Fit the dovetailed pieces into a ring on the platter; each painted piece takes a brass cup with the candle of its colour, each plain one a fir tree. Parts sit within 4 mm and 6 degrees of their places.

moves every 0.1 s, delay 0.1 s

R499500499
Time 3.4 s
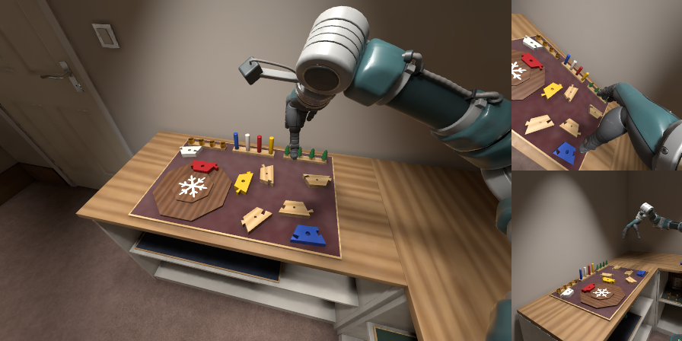C545 R519567344499600500505500600096t515488623i521606624m504606625r487607622l472604602e593546293

hold
Ri501500500r500489501l500498501
Ri502500500m501500500r500458494l502476507
Rm502500500r502436467l506446496
Rm502500500r503448447l507438468
Ri501500500r502476454l504461454
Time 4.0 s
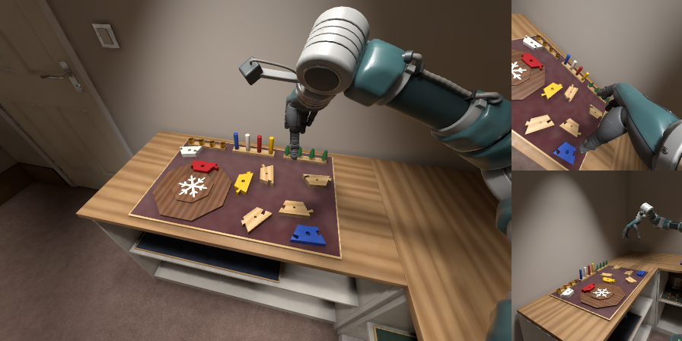C545 R519567344499600500505500600096t515488623i523605624m505606625r488565615l474579609e593546293

Rr501496475l502487462
Rl500501484
Rr500500498l501500495
Rr500500498 B502503500
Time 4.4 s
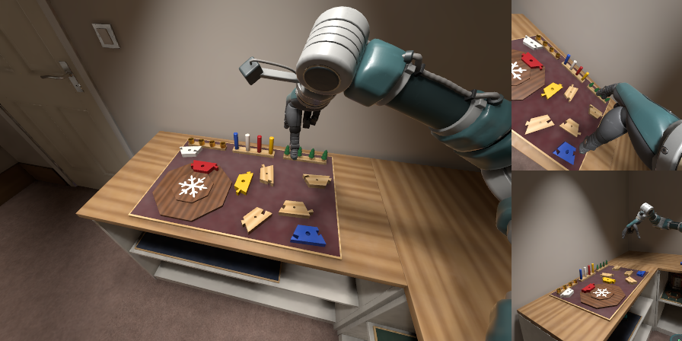C545 R519567344499600500505500600096t515488623i524605624m506606625r490540568l478539562e593546293

Rl500500498 B508512500
B517525500
R495500501l500500499 B525537500
B531546500
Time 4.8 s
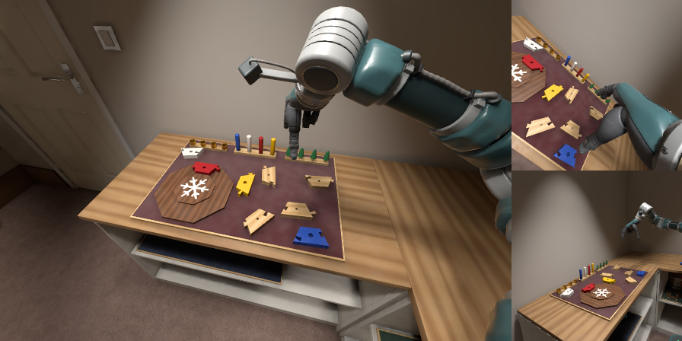C545 R518567345499600500505500600096t515488623i524605624m506606625r490540566l478539560e591546295

B534550500
B535551500
B533549500
B530543500
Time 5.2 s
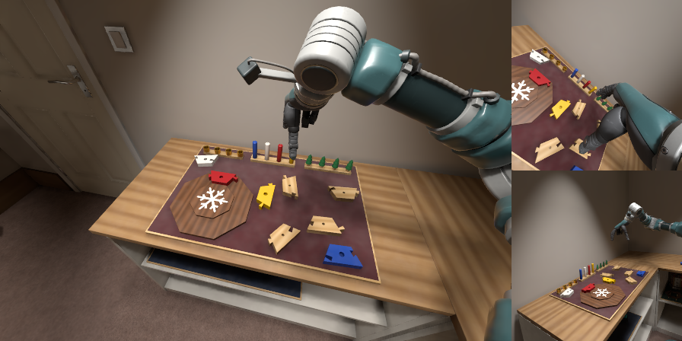C545 R518567344499600500505500600096t515488623i524605624m506606625r490540566l478539560e590546296

B524535500
B516524500
B507511500
hold
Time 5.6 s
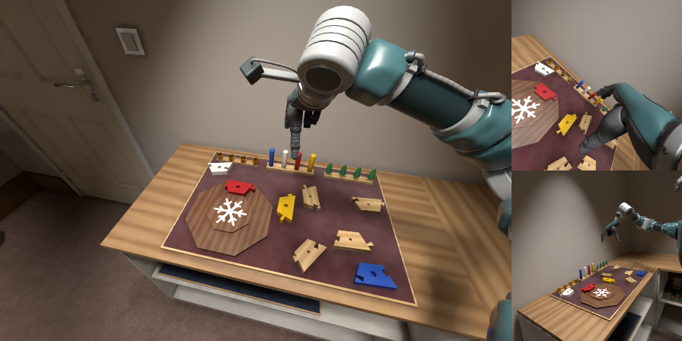C545 R519567344499600500505500600096t515488623i524605624m506606625r490540566l478539560e593546293

hold
hold
hold
hold
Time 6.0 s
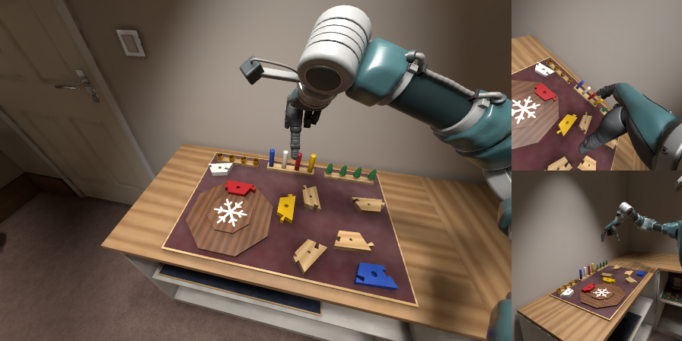C545 R519567344499600500505500600096t515488623i524605624m506606625r490540566l478539560e593546294

hold
hold
hold
hold
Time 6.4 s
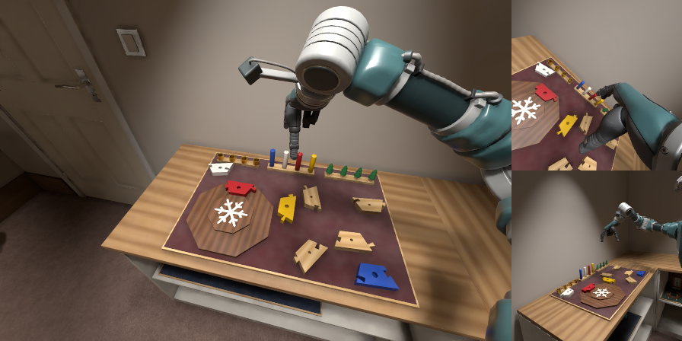C545 R519567344499600500505500600096t515488623i524605624m506606625r490540566l478539560e593546293

hold
R500496498500498500500t500504501i500493501m500496500
R502493497500494500500t500509501i500488501m500491500
R507494495500486500500t500511501i500488501m500488500
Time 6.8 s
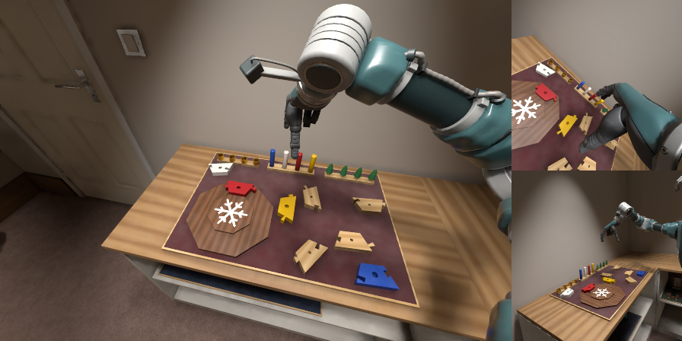C545 R519566344499600500503500600096t515490624i524601625m506604625r490540566l478539560e593546293

R512497493500478500500t500506500i500495500m500489500
R517499491500470500500t500505500i500497500m500495500
R519500490500466500500i500499500m500499500
R520500490500464500500t500512501i500494500m500496500r500501498l501500498
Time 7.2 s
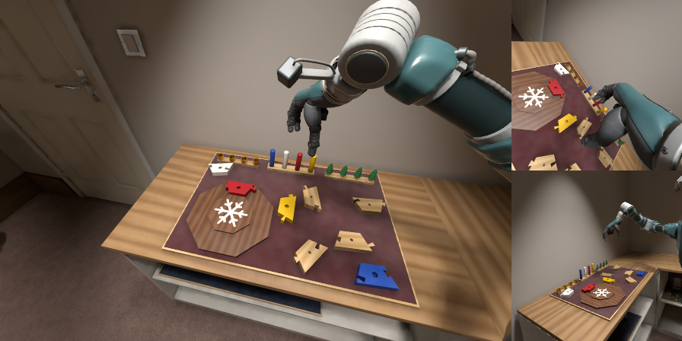C545 R525565341499600500468500595078t515499624i524592626m506593625r490540566l478539560e601549287

R520500490500463500500t500504500i500499500m500498500r500501500l501500500
R520500490500462500500t500509500i500497500m500495500r500500499l500500499
R520502489500463500500t500496500i500502500m500501500r500500501l500500501
R520507489500463500500i500502500
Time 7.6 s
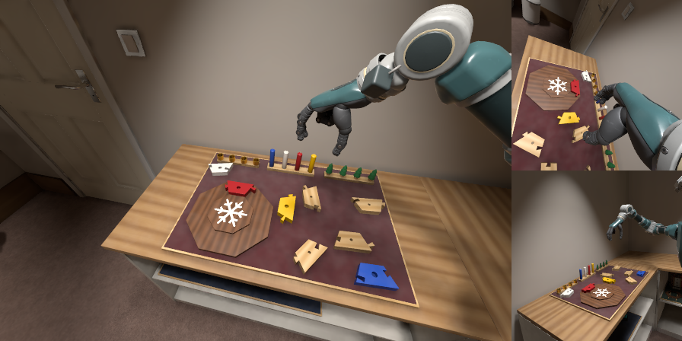C545 R534565337499600500424500565067t515507625i524589626m506589625r490540565l479539559e608556278

R521513489500463500500e506511491
R521524490500462500500
R520535490500462500500
R520543489500463499500
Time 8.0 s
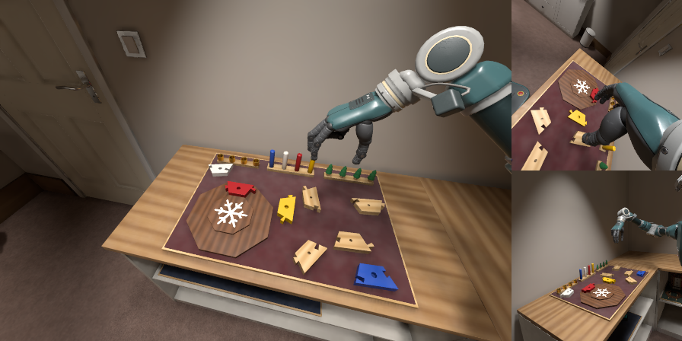C545 R542572334499600500403499524073t515503625i524591626m506591625r490540566l479539560e611561275

R520545489500463499500
R520546489500463500500
R520546490500463500500
R521546490500463499500
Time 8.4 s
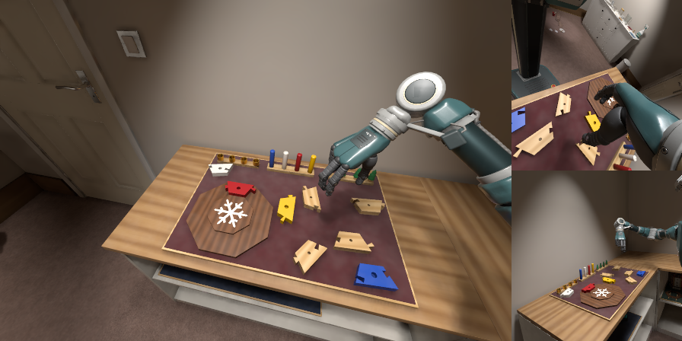C545 R552593329499600500407499464074t515502625i524591626m506591625r490540566l479539560e610570274

R520546490500463499500e496509504
R520546489500463500500e499498503
R521546489500463500500e500492503
R520546490500465500500e499491504
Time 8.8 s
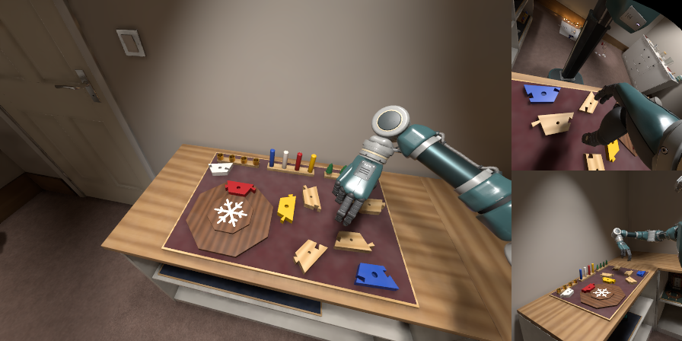C545 R561612325499600500438499422074t515502625i524591626m506591625r490540566l479539560e609573275

R518545491500467500500e498492505
R514543493501473500500e497497505
R510539494501480500500e496503505
R506530496500487500500
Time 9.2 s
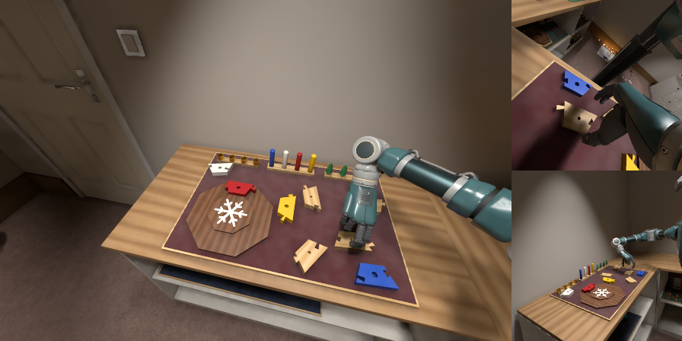C545 R568629322500600500473500404074t515502625i524591626m506591625r490540566l479539560e608570277

R503519497500493500500
R500510498
hold
hold
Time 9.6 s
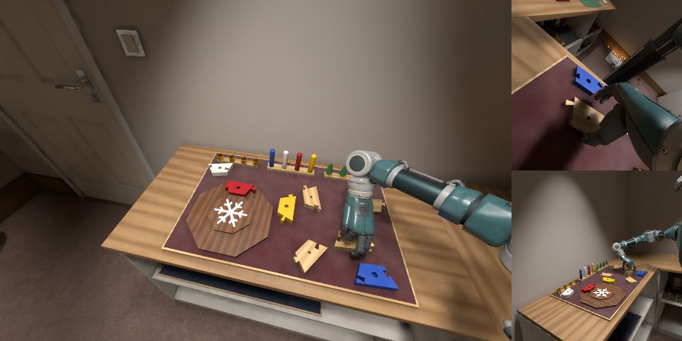C545 R570639321499600500486500401074t515502625i524591626m506591625r490540566l479539560e607572278

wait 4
R499499499
hold
hold
R500504500t500503500i500496500m500495500
R501509501
R501512501501499500500i500496500m500495500
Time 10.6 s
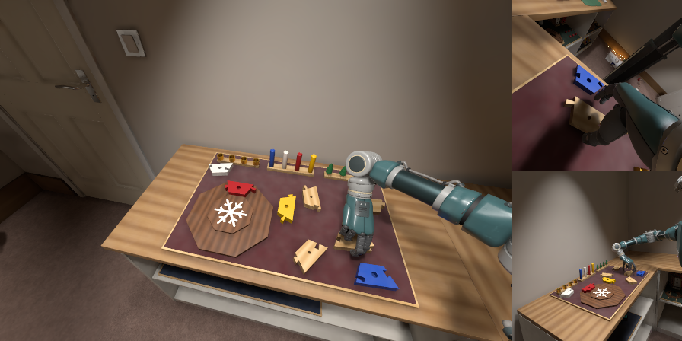C545 R570640322500600500486500401071t515503625i524589626m506589625r490540566l479539560e607573278

R501511500t500503500i500496500m500495500
R500508499i500496500m500495500
R499505499t500503500i500496500m500495500
Rt500503500i500496500m500495500
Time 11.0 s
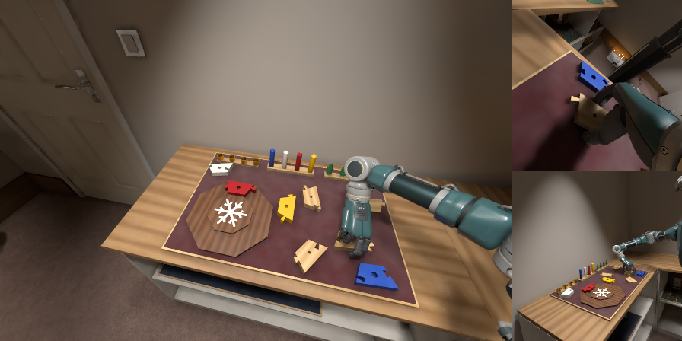C545 R571644322499600501487501401063t515506625i524585626m506584625r490540566l479539560e606575278

R499501499i500496500m500495500
Rt500503500i500495500m500495500
Rt500503500i500495500m500495500
Rt500503500i500495500m500495500
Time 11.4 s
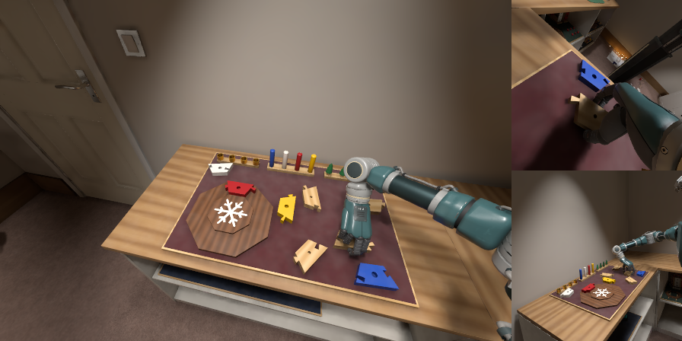C545 R571645322499600501486501401054t515510625i524579626m506578625r490540566l479539560e606575278

Rt500499500i500495500m501500500
Ri500494500
Rt500507499i500497499m500496499
Rt501522497i499492498m499489497r500500497l500500498
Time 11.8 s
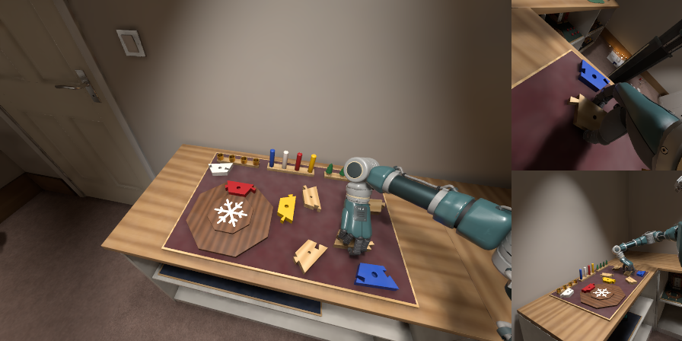C545 R571645322499600501486501401052t515508625i524575626m507577626r490540566l479539560e606575278

Rt502535493i499487497m499484495l501500497
Rt502535492i498484496m499484494r500500497
Rt503536491i498481496m500481494r500500497l501501497
Rr500500497
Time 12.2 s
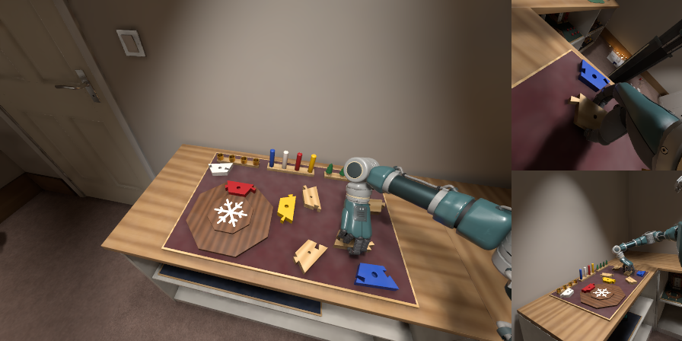C545 R571645322499600501486501401048t515512624i524575625m506575625r490540563l479539557e606575278

Rl500500498
Rr500500497l500500498
hold
Rr500501497l500501498
R499498500500501500500
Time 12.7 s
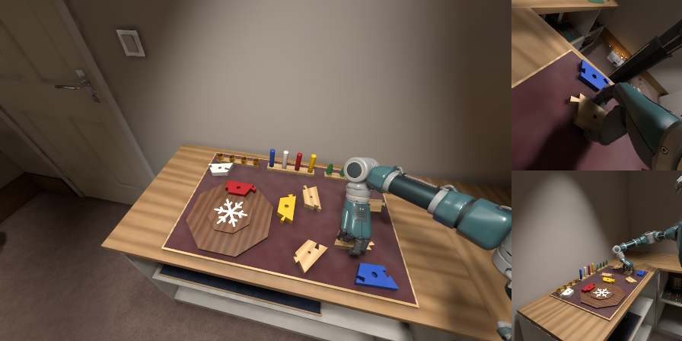C545 R571645322499600501487501401048t516512624i523575625m507575625r490540559l479540554e606575278

R498492500
R494485501500503500500r499501499l500501498
R485474505500509500500
R474467511500516500500
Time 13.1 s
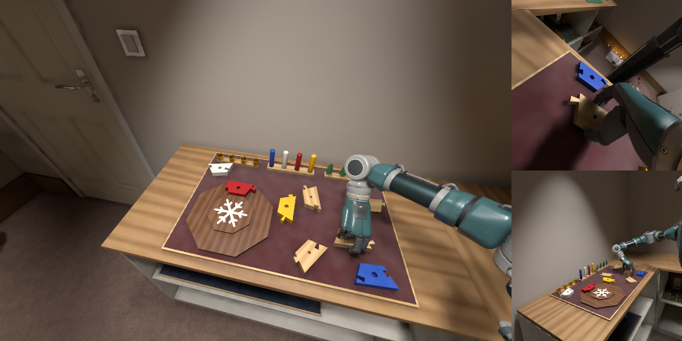C545 R570643322499600501485501401048t516512624i523575625m507575625r490541557l479541552e606574278

R461469516500524500500r500501499e491492514
R452477520500530500500
R447486523500533500500
R445493523500534500500
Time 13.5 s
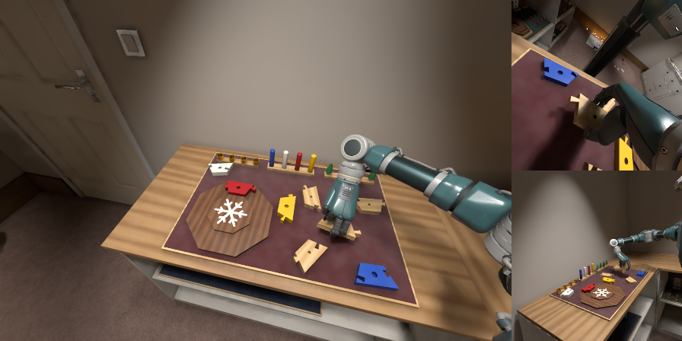C545 R555630329500600501454501411048t516512624i523575625m507575625r490542556l478542551e603571283

R445498523500535500500e486504513
R445500523501536500500e487503512
R444501523501535501500e487504511
R444500523501535501500e485505512
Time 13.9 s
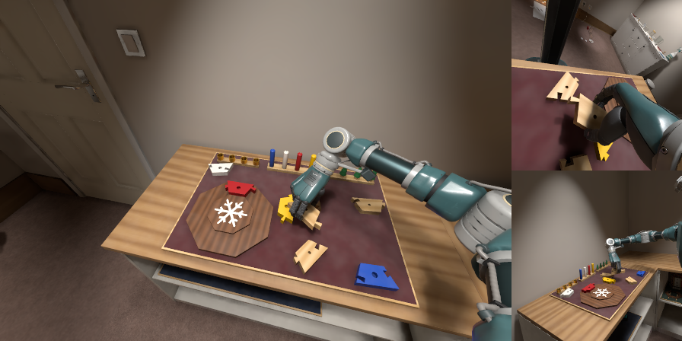C545 R536629337500600500421500439047t516512624i523575625m507575625r490542556l478542551e597573289

R445500523501535500500e484502513
R445500523501535500500e482500514
R444500523501535500500e479497516
R444500524501535500500e475493518
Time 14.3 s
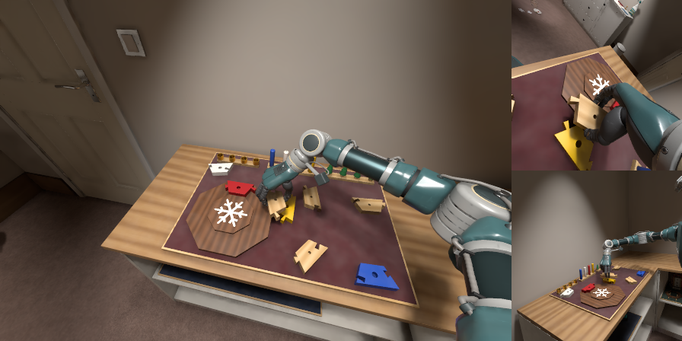C545 R513628347500600499401500485047t516512624i523575625m507575625r490542556l478542551e590573295

R444500523502535500500e469490521
R445500523502535500500e463489522
R446500523502535500500e457488522
R447500523501534500500e452490520
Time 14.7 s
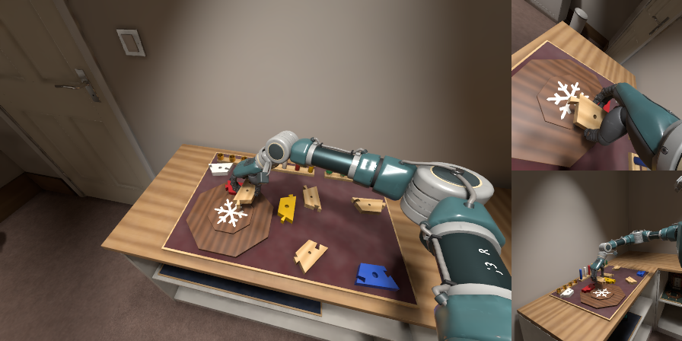C545 R487628358500600499409500541047t516512624i523575625m507575625r490542556l478542551e577569304

R452503521502530500500e450495517
R460507517502525500500
R471511512502519500500
R481513508501513500500
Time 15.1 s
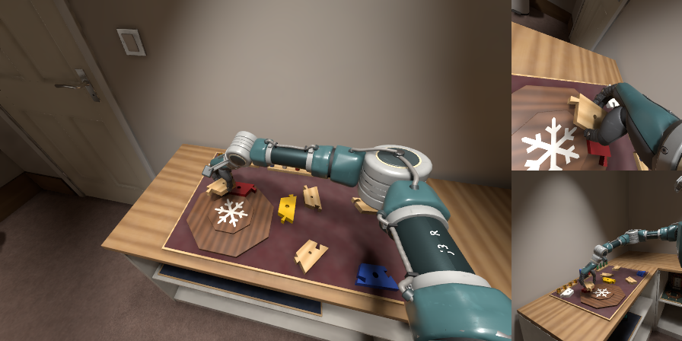C545 R470629366499600499431500573047t516512624i523575625m507575625r490542556l478542551e557567311

R490511504501507500500
R495508501501503500500
hold
R499501499
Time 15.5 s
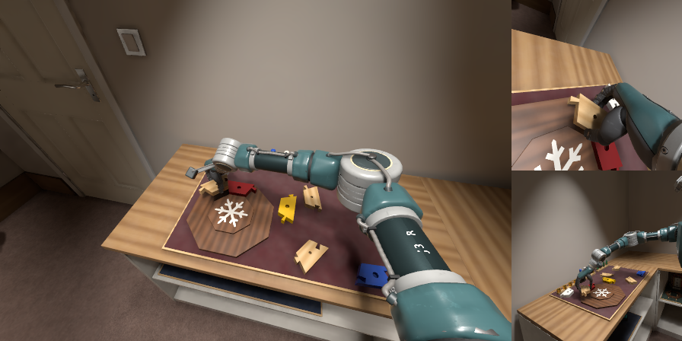C545 R462634369499600499445500583047t516512624i523575625m507575625r490542556l478542551e550570312

hold
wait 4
R499503498
R500506496499499499500
R500506496
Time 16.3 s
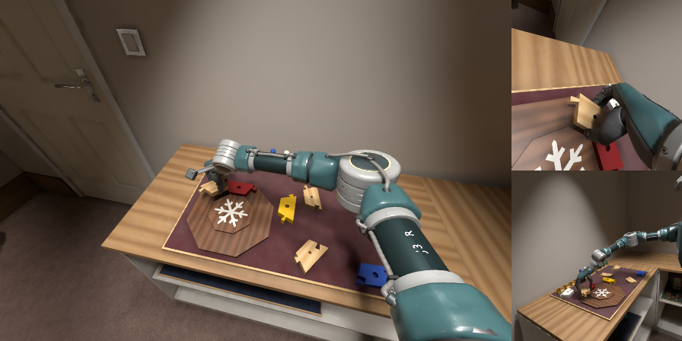C545 R462635369499600500445499583047t516512624i523575625m507575625r490542556l478542551e550570312

R499504498
R499503500
R499502501
R499501501
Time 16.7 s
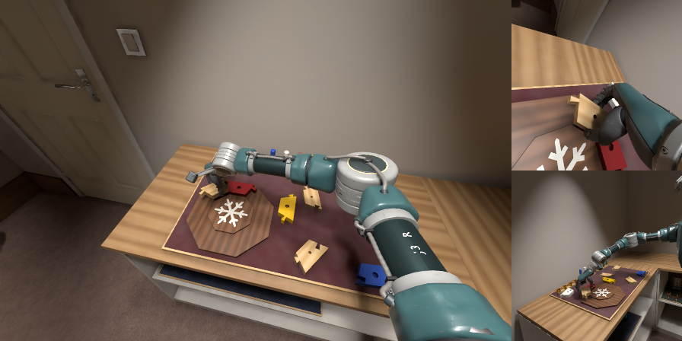C545 R462637369500600499444501583047t516512624i523575625m507575625r490542556l478542551e549572311

hold
Rt501536492r500501499
R499500498
hold
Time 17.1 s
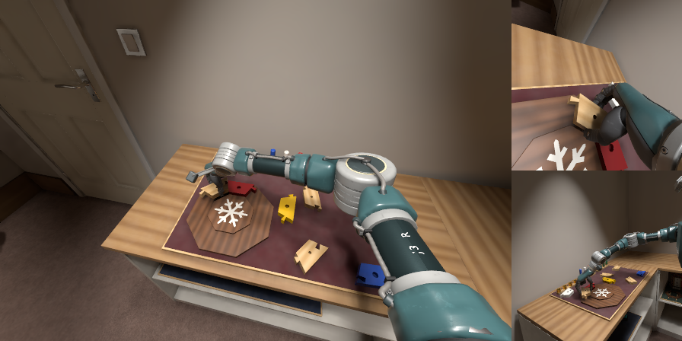C545 R462638369500600499444501583047t516511624i523574625m507574625r490542556l478542551e549572311

hold
hold
hold
R500501500
R500503500
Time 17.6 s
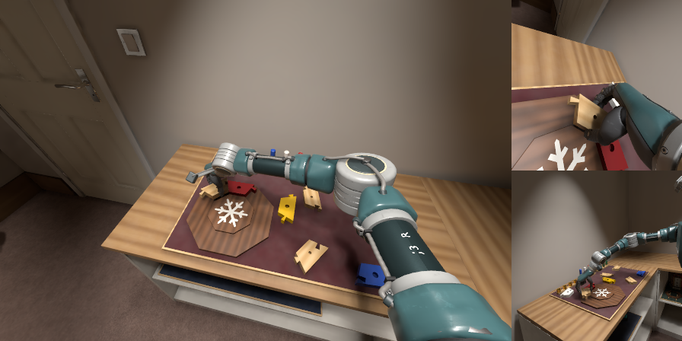C545 R462638369500600499444501583048t515511624i523574625m507574625r490543556l478542551e549572311

R500505500
R500505500
R500505499
R500504499
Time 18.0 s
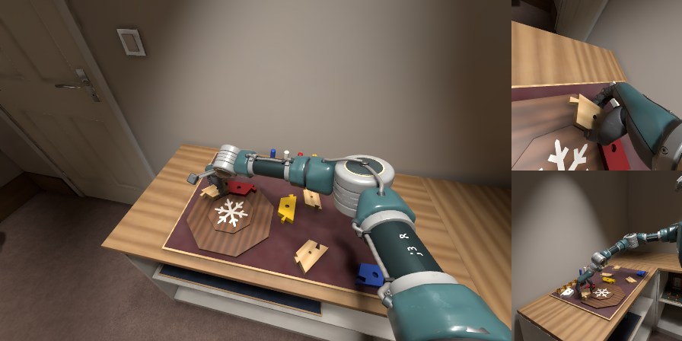C545 R462640369500600499444501583048t515511624i523574625m507574625r490543556l478542551e549573311

R500504499
R500504499
R500503499
hold
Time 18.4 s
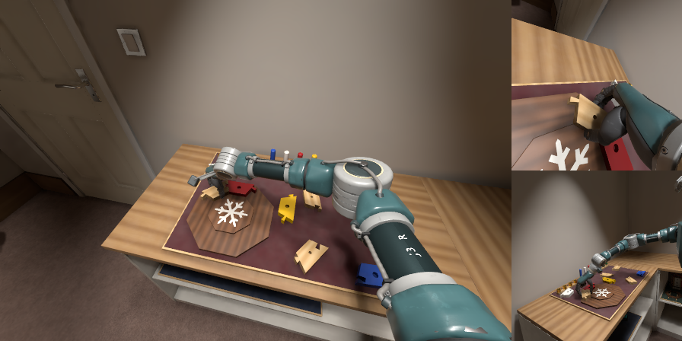C545 R462642369500600499444501583048t515511624i523574625m507574625r490543556l478542551e549574311

hold
Rt501529495i499487497m499487496
R500499499t500510499i500496499m500495499
Rt500499500i500501500m500501500
Rt500499500i500501500
Rt500498500i500501500m500501500
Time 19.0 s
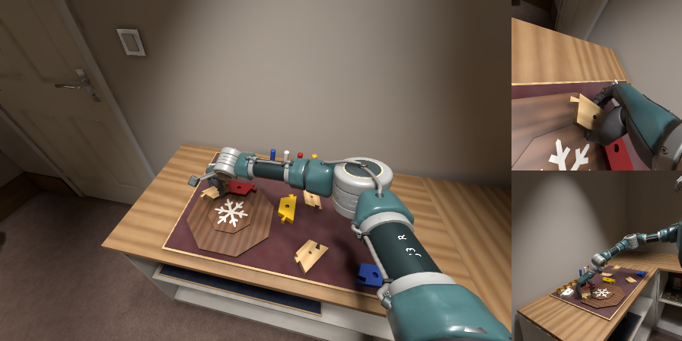C545 R463642369500600499444501583050t516510624i524575625m507575625r490543556l478542551e549574311

R499498499t500498500i500502500m500502500
R500491498t500496500i500506500m500507500r500499501l500499501e501493501
R502484497500499500500t500493500i500511500m500512500r500499502e505490501
R510479492500494500500t499493500i500513500m500514500r500498506l500499504e517487500
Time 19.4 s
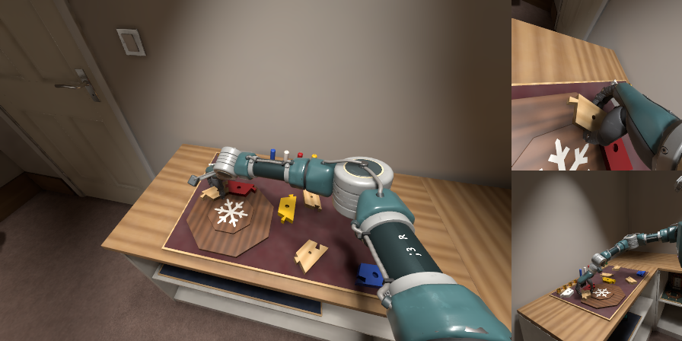C545 R463641369500600499444501583056t516507624i524578625m507578625r490543556l478541551e549573311

R519479486500488500500t499496500m500509500r500499504l501499504e530487497
R533485478500480500500t500499500r500497505l501499506e544491492
R544492471500474500500t500501500r500498504e555495485
R551498467500470500500l500500503e557499480
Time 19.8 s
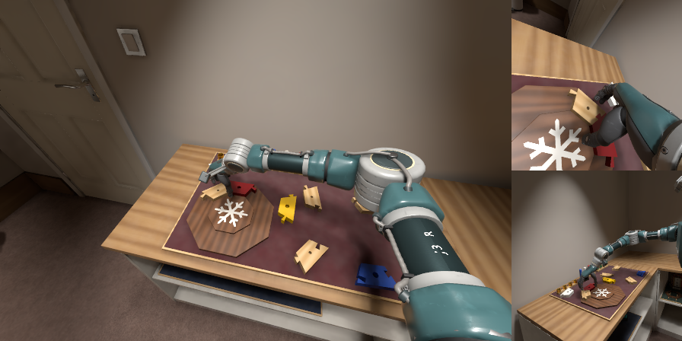C545 R471633364500600499431500572075t515501624i524591625m507591626r490541561l479540555e561568310

R553500465499468501500t500501500r500500502l500500502
R553501464499467500500
R553500465500467500500r500501501
R552500465500467500500r500501501
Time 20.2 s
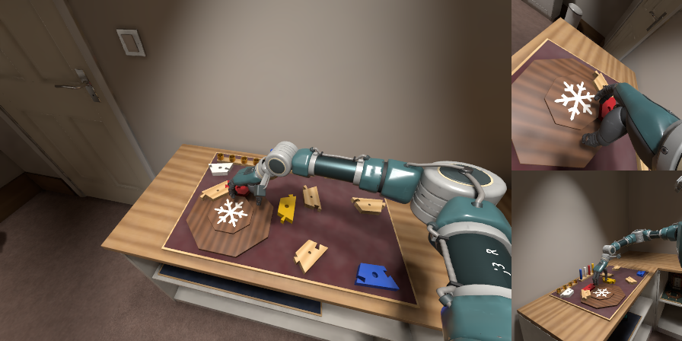C545 R493632350500600500407500536074t515502624i524591625m507591626r490539564l478539559e584569300

R553501465499467500500r500501501
R553501465499467500500e529503473
R553501465499467500500
R553500465499468499500
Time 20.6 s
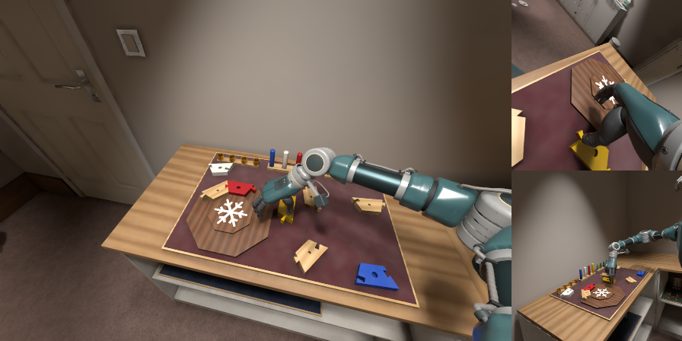C545 R515633336499600501401499489074t515502624i524591625m507591626r490540566l478539559e599572288

R553500465499468499500
R553500465499467499500
R553501465499467499500e518494476
R554501465499467499500e517492476
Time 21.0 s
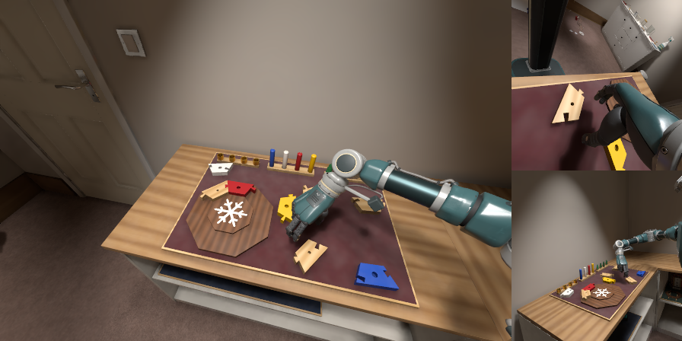C545 R537633322499600502416500446074t515502624i524591625m507591626r490540566l478539559e608571277

R554500465499468499500e516493475
R553500466499468499500e514493476
R551501467499469499500
R544504471499473499500
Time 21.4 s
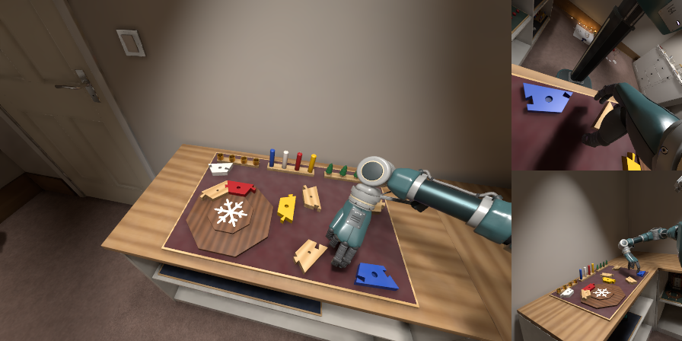C545 R557633310499600502444501417074t515502624i524591625m507591626r490540566l478539559e615568266

R536509476499478499500
R526512483499484499500
R517513488500489499500
R508510494500494499500
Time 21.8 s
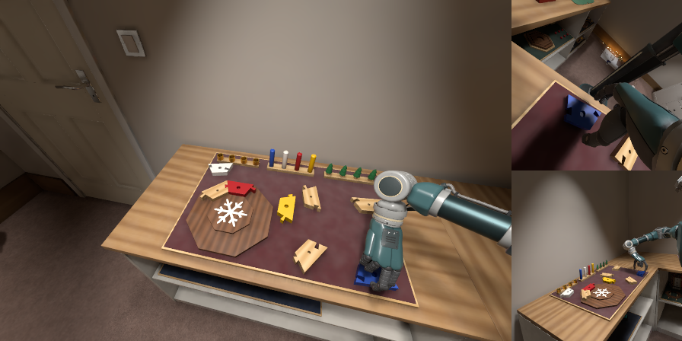C545 R576636299498600501479501402074t515502624i524591625m507591626r490540566l478539559e619567258

R502506498
R500503499
R499501499
R499500499
